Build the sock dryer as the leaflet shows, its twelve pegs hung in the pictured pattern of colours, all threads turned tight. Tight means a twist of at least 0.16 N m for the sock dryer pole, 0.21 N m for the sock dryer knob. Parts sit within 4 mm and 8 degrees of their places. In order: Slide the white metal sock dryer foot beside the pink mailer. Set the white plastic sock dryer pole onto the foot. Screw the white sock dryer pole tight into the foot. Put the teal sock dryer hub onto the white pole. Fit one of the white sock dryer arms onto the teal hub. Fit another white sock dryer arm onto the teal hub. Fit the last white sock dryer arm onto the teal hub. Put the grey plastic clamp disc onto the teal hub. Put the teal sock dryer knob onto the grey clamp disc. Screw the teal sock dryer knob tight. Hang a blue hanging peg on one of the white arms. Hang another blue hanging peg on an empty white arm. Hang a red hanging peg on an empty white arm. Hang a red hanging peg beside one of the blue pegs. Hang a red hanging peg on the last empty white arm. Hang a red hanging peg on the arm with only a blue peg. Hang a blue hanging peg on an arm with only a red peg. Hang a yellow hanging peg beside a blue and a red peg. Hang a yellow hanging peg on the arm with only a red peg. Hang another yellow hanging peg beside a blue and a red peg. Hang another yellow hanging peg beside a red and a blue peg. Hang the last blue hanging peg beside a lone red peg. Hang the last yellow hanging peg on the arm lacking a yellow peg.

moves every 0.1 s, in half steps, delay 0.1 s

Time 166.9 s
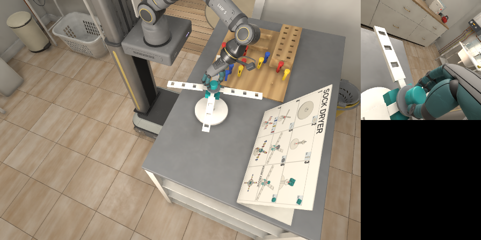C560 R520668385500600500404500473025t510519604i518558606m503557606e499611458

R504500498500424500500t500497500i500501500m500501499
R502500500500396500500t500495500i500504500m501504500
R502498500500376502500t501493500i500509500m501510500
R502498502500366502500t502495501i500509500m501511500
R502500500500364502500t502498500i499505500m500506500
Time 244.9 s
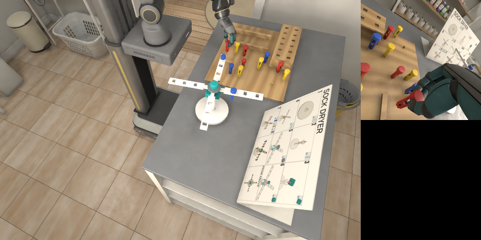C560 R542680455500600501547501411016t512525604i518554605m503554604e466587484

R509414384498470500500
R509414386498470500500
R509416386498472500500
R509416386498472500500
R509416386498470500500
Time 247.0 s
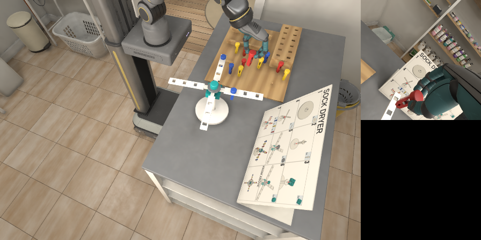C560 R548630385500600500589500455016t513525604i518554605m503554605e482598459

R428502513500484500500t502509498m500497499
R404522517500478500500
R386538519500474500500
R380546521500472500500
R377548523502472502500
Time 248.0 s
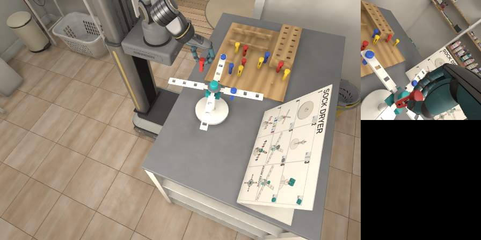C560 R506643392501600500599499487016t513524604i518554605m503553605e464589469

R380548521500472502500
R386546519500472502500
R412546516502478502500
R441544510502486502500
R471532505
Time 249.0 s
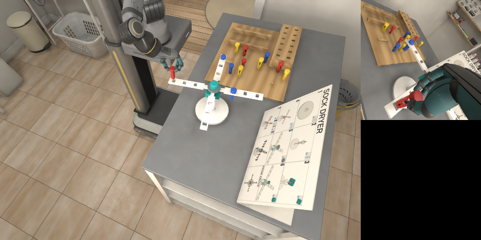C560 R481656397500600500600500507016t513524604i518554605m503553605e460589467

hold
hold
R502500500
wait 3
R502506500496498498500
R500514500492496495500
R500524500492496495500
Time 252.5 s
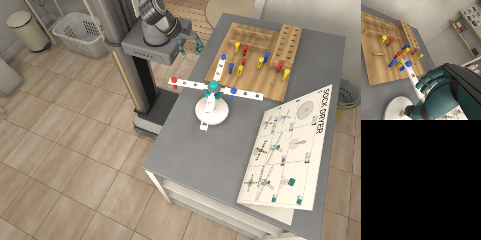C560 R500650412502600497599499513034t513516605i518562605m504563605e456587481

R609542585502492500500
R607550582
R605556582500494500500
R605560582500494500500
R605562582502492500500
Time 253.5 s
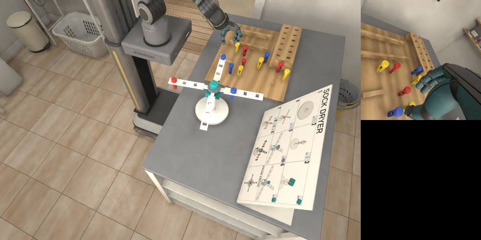C560 R543672447500600499597500522034t513516605i518562605m504563605e463587480

R603564578502494498500
R601566578502494500500
R586566564
R560568546500496500500
R534556523
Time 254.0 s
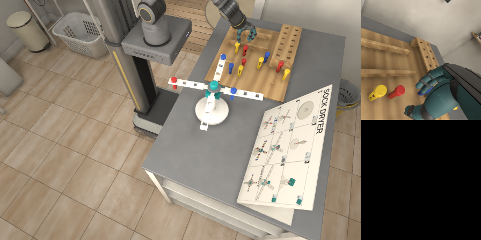C560 R563685463499600500596501527034t513516605i518562605m504563605e479592473

R515536509
R506514501500500498500
hold
hold
hold
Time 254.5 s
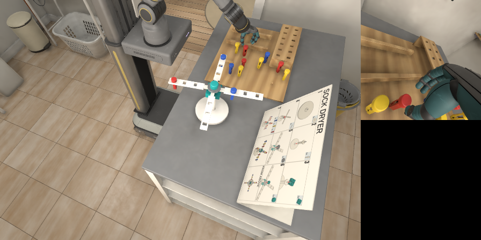C560 R568692467500600500596500528034t513516605i518562605m504563605e485595471

hold
R498516500
R498532500t500503500i500498500m500498500
R498542500t500509500i500492500m500492500
R500540498t500502499i500498500m500499500
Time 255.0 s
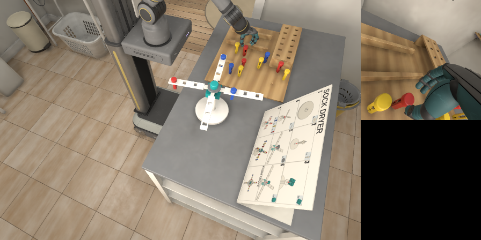C560 R568695467500600500596500528032t513517605i518561605m504562605e486596470

R500528500t500506499i500497500m500499500
Rt500503500i500497500m500497500
Ri500496500
Rt500503500i500495500m500496500
Rt500498500i500501500m500496500
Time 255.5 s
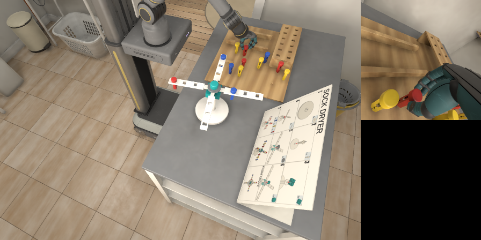C560 R568700467500600500596500528020t513523605i518556605m504556605e488598466

Rt500503499i500498499m499500500
R498488496t501508498i500495498m500499499
R497466492500502500500t501511497i500493498
R490442473500506500500t501509498
R481426448500514500500m500499500
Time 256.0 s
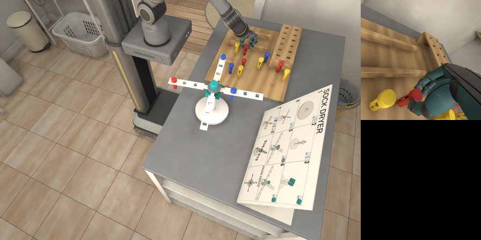C560 R567697466500600500596500527017t512525604i518555605m504554604e487597467

R471420421500520500500i499493498
R465418404500524500500
R463418398500524500500
R463418398500524500500
R463418398500526500500
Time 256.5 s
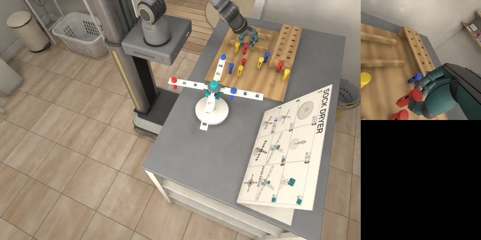C560 R561681449500600500599500513017t512525604i518555605m504553604e478592472

R461418398500526502500
R459418398500526502500
R459420398500526502500
R453426397500528500500
R445430398500528500500
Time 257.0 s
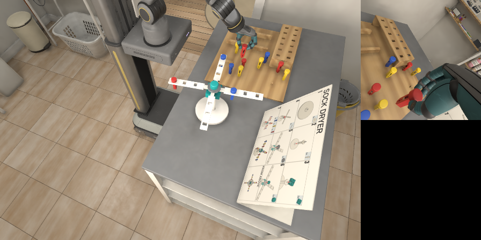C560 R554664429500600500600500495017t512525604i518555605m504553604e471589473

R431442401500528500500
R416456408500528500500
R403472417500528500500
R396484426500528500500
R405500441500524502500
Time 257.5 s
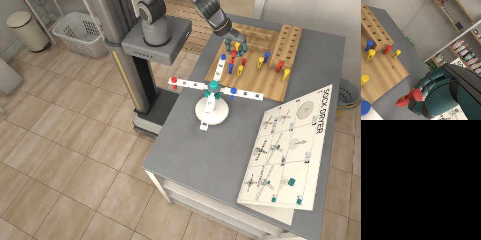C560 R538654409500600500597500475017t512525604i518555605m504553604e467589474

R430516459500518502500
R458522476
hold
R492508495500502500500
R498502498
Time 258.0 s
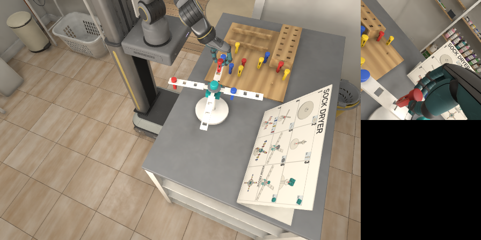C560 R526656402500600500594500466017t512525604i518555605m504553604e464588474

hold
hold
R500506502498506498500
R500514504496510496500
R500524504
R500532502
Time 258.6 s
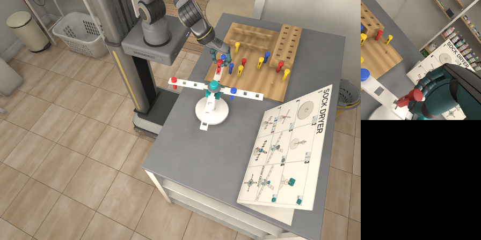C560 R526657403501600499593499463017t512525604i518555605m504553604e463588475

R500544500
R500556498t501506499i500494499m500499500
R500560498t500502500i500498500
R500558498t500499500i500501500m500501500
R500540500t500499500i500501500m500502500
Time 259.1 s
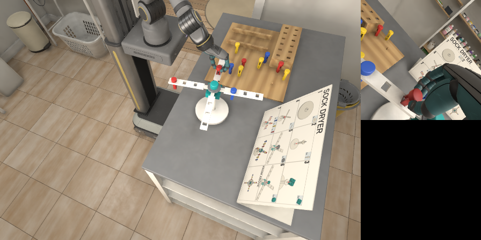C560 R526666403502600499592498461017t512525604i518555605m504553605e464588473

Rt500498500i500502500m500503500
Rt500498500i500503500m500503500
Rt500497500i500503500m500503500
Rt500497500m500504500
Rt501497500
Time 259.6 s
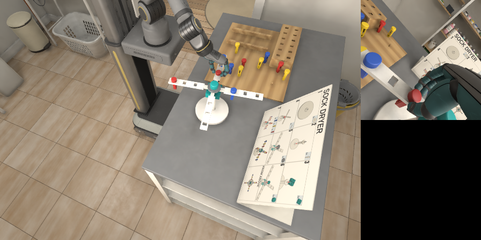C560 R525671403502600498592498461023t512522604i518559605m504557605e466589472

Ri500501500
Rm500501501
R502486498t500497500i500503500m500503501
R504460500t500497500
R518430506m500502500
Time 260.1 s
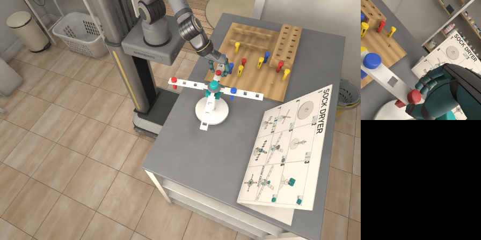C560 R526670403502600499592498461031t513518604i518562605m504561605e466589472

R541412516
R574420529
R603448542
R622484550
R629512554502502500500
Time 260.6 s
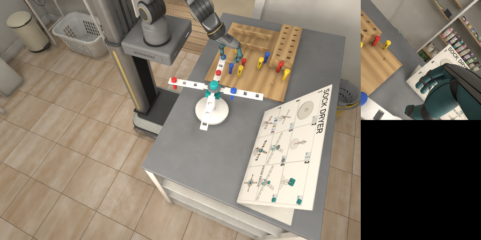C560 R538656408501600499592498461034t513516604i518563605m504562605e465588475

R629532554
R627546554
R624556552500500500500
R622562552
R620564549
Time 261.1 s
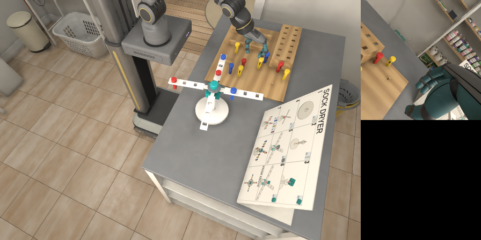C560 R564664419500600500592499460034t513516604i518563605m504563605e477591471

R620566549
R618568549500500500500
R618568549
R616568549
R614570549
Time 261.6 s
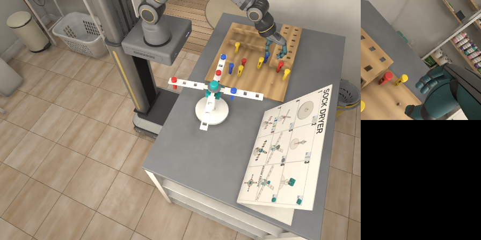C560 R588677430500600500592500460034t513516604i518563605m504563605e496602470

R595572541
R566572528
R535558513
R514536503
hold
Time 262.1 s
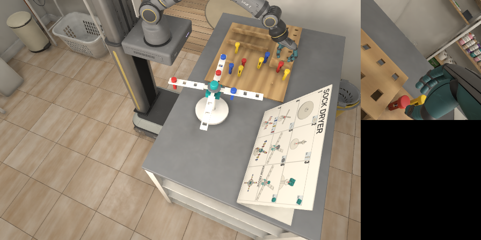C560 R604691437500600500592500460034t513516604i518563605m504563605e510617472

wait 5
R498498498
hold
hold
R496514498
R494530495t500503500i500497500m500497500
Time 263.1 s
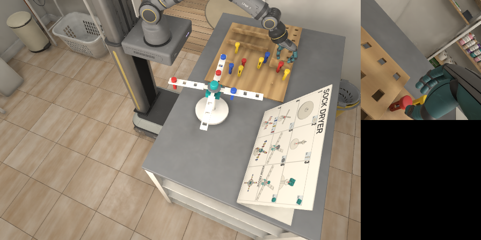C560 R604692437500600500592500460034t513516604i518563605m504563605e511618472

R494542495t500508500i500491500m500491500
R496542496t500502500i500498500m500499500
R498528498t500506499i499496499m500498499
Rt500502500i500496500m500496500
Rt500503500i500495500m500495500
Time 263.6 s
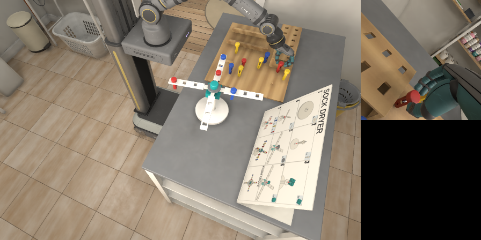C560 R604699436500600500592500460025t513521604i518558605m504559605e512620471

Rt500502500i500496500m500496500
Rt500501500i500499500m500501500
Rt501506499i500497499m500500499
R498484498t501510498i500495498m500499499
R496456498502502500500t501509498
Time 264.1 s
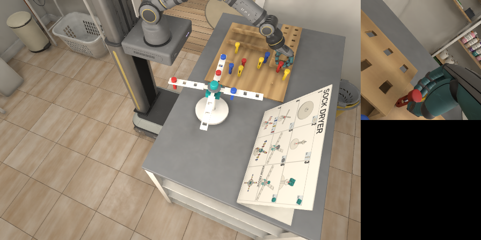C560 R604700436500600500592500460019t513523604i518555606m504555605e512621471

R485424489500504500500t501509498i499492498m500497500
R466400475500508500500
R442394454500514500500
R421404438500520500500
R404420427502524502500
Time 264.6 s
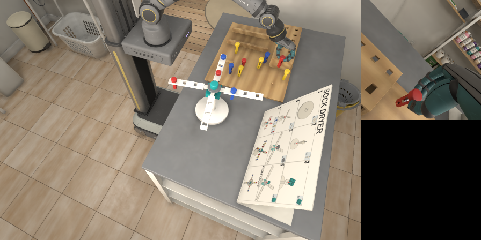C560 R599685433500600500590499457016t513525604i518555605m504552605e507612472

R397430420500524502500
R395434418500526502500
R393434418500526500500
R395434418502526500500
R393434418502526500500
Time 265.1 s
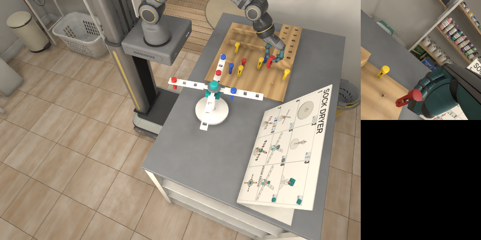C560 R579670417500600500581500442016t513525604i518555605m504552605e494600472

R393436416500526502500
R393436418500526502500
R393440416500526502500
R393444416500526502500
R392452413500526502500
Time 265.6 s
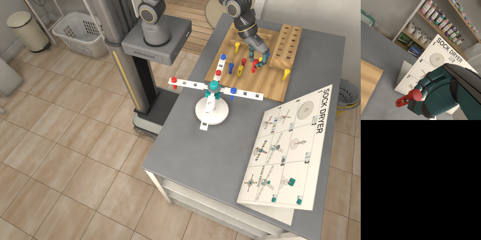C560 R557657400500600500569500428016t513525604i518555605m504552605e483594471

R388462413500528500500
R386476411500528500500
R384494411500528500500
R386508411500528502500
R388518411500528502500
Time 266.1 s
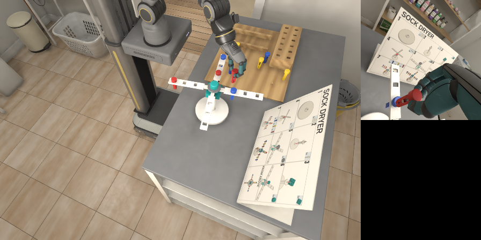C560 R534650382500600500554500416016t513525604i518555605m504552605e477592468

R403526423500524502500
R427532443498518500500
R455532466498512500500
hold
R493510493
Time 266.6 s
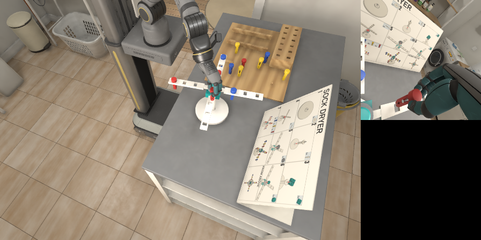C560 R516655368500600500540500408016t513525604i518555605m504552605e476594463

hold
hold
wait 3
R502498500
R504500500
hold
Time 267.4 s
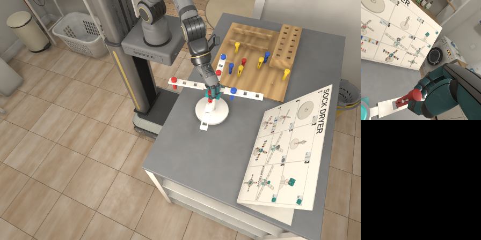C560 R515656367500600499539500408016t513525604i518555605m504552605e476594462

R502500500
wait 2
R500506500500502500500
R498514502500504498500
R498524502
R500532500
